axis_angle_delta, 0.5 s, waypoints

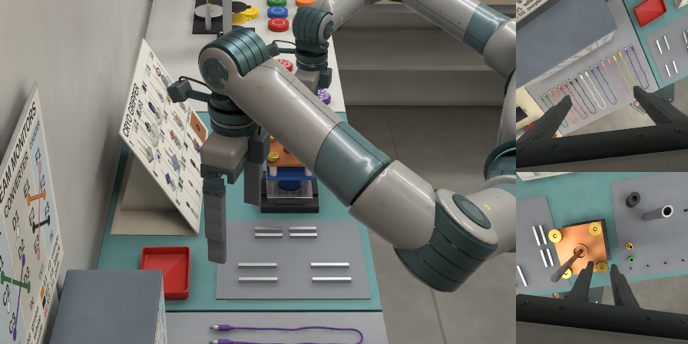R 546 -130 937, 0 0 -100, 5 -100 0, 34. L 452 560 1212, 0 0 -100, 0 -100 0, 128. Base. Camera 105 1450 1979, 27 -77 -58, -94 -34 1

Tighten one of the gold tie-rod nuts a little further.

right position: -0.1 0.0 -1.1; rotation: 0.34 -0.90 0.26 0.1
left position: 0.0 0.0 0.0; rotation: 0.61 -0.79 -0.08 0.1
base: 0.0 0.0 0.0
